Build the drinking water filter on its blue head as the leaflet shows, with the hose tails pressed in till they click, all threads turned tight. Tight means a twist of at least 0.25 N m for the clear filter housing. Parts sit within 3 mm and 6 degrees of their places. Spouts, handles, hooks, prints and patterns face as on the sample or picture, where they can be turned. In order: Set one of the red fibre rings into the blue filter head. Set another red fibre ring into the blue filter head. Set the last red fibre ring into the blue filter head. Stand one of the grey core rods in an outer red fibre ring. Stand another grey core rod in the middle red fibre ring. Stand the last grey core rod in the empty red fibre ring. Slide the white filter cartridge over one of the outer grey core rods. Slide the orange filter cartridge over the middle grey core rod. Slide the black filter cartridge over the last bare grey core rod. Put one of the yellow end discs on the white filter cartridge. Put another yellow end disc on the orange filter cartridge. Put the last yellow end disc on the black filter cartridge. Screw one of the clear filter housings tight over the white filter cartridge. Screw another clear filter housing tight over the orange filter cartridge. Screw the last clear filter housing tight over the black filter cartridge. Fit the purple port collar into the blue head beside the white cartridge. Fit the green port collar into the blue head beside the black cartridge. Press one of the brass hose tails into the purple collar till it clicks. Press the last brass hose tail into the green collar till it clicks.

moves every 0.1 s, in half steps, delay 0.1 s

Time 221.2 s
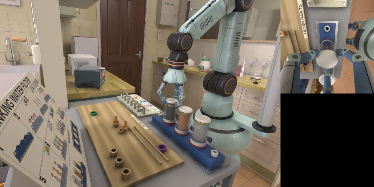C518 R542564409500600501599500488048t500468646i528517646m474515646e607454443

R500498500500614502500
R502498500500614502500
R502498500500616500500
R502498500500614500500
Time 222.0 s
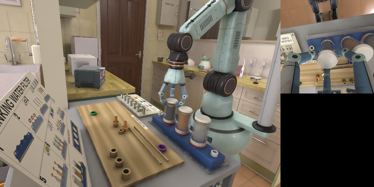C518 R541564409500600501483501401048t500468646i528517646m473515646e607454442

R502498498500614500500
R502498498500616500500
R500498498500616502500
R500498498502614502500
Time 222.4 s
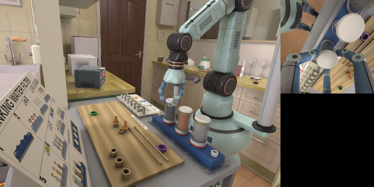C518 R541564409500600501409500458048t500468646i527517646m473515646e607454442

R501498496500616500500
R501498496500614502500
R500498498502614502500
R500498498500616502500
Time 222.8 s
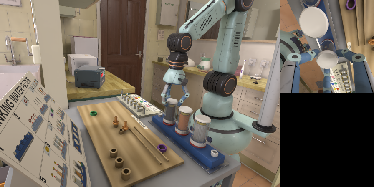C518 R542564409500600501409499542048t500468646i527518646m473515646e607454442

R498498498500614502500
R498498498500614500500
R498498498500614500500
R498498498500614502500
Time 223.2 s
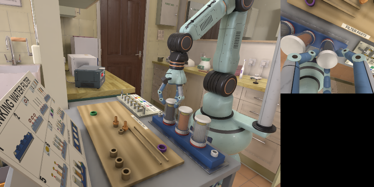C518 R542565409500600501473499596048t500468646i527518646m473515646e607454442

R498498498502614502500
R498498498502610502500t500517494i478486491m523488490
R498498498500584502500t500506499i492495498m508496498
R500498500500550500500t500499500i501500500m499500500
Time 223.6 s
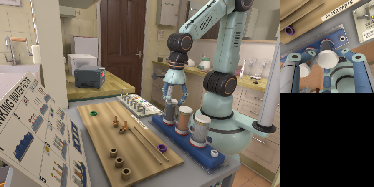C518 R542565409500600501555499584048t500468646i527518646m473515646e606454442

R500498500500524500500t500497500i502501500m497501500
Rt500495500i503502500m496502500
hold
R500500500t500498500
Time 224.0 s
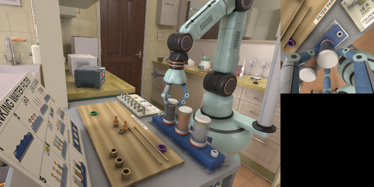C518 R542564409500600501573500569054t500465646i531519647m470517647e607454442

R500500500500492500500t500499500i501500500m497501500
R500500500500452500500t500499500i502500500m498501500
R500500500500408498500m498501500
R500500500500390498500m499501500
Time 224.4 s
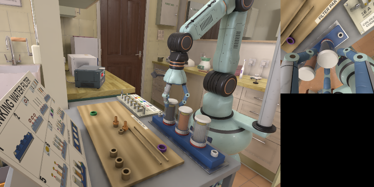C518 R542564409500600501561500579059t500462646i532520647m467518647e607454443

R500500500500386498500
R500500500500386498500
R500500500498386498500
R500502500498386498500
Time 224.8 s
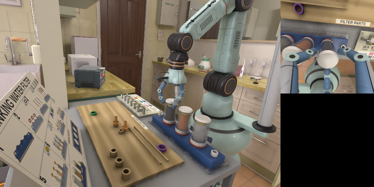C518 R542564409500600501492499600061t500462646i533520647m466519647e606454442

R500502500500386500500
R500500500500386500500
R500498500500384498500
R498500502500384498500
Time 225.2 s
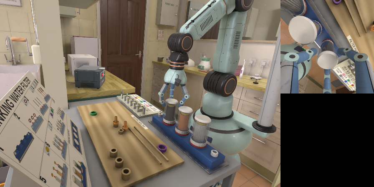C518 R542564409499600501413499550061t500462646i533520647m466519647e607454443

R498500500498386498500
R500500500500386498500
R500500500500386498500
R500500500500388498500
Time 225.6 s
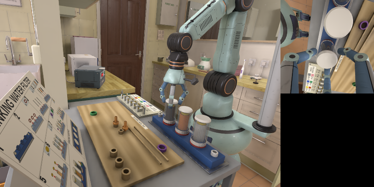C518 R541564409500600501406500466061t500462646i533520647m466519647e607454442

R500500500500386498500
R500500500500384498500
R500500500498386498500
R500500500498386498500
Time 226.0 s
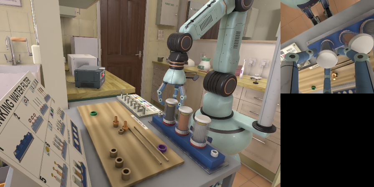C518 R542564409500600501465501406061t500462646i533520647m466519647e606454442

R500500500500386500500
R500500500500384500500
R500500500500384498500
R500500500500386498500
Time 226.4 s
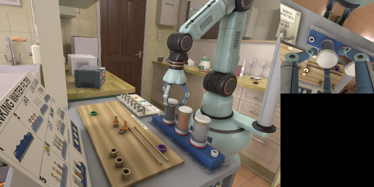C518 R541564409500600501548501412061t500462646i533520647m466519647e606454442

R500500500500386500500t500504501i496497500m505498500
R500500500498386500500
R500500500500390498500t500505500i496497500m505497500
R500500500500418498500t500506500i495497500m504497500
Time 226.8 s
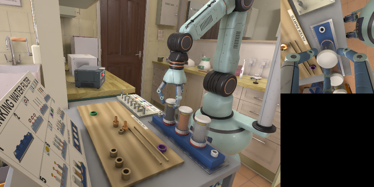C518 R541564409500600501598500480055t500465647i531518647m469518647e607454442

R500500500500448500500t500506500i500499500m504497500
R500500500500476500500t500505499i494496498m506497498
Rt500513495i482489493m518491493
Rt500522491i472483486m528485486
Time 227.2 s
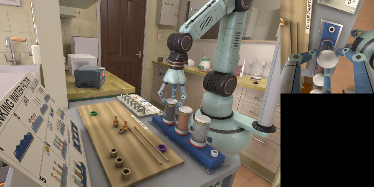C518 R541564409500600501597500523051t500468647i530518647m471516647e606454442

Rt500524489i470481484m530484484
R500500500500508500500t500523490i470482484m530484484
R500500500500548502500
R502500500500592502500
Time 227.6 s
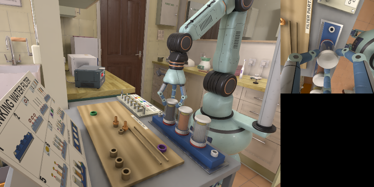C518 R541565409500600501598500521048t500469646i529517646m473516646e606454442

R502500500500610502500
R500500500500614500500
R502500500500614500500
R502500498500614502500
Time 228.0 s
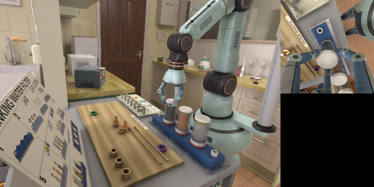C518 R541565409500600501585501447048t500469646i529516646m473516646e606454442

R502500498500616502500
R502500498500616502500i469485485m529485485
R502500498500616500500
R500500498500616500500
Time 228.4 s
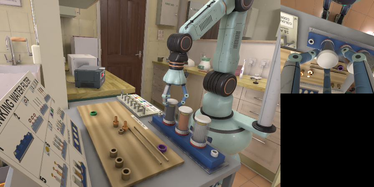C518 R541565409500600501516501401048t500468646i529516646m473515646e606454442

R500500498502616502500
R500500498502614502500
R501500496500616502500
R501500496500614502500
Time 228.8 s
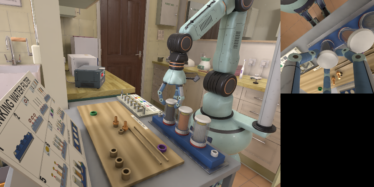C518 R542565409500600501435501424048t500469646i528516646m472515646e606454442

R500498498500616502500
R500500498500616502500i471484486m531487485
R499500496500614500500
R498498498500616500500
